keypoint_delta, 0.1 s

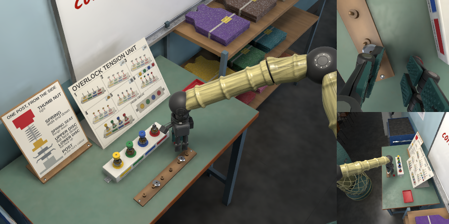R 33 1221 925, -1 100 1, -21 -1 98, 38. Camera 1291, -1 75 67, 100 1 0

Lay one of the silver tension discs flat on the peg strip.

R505500472515500505485501493
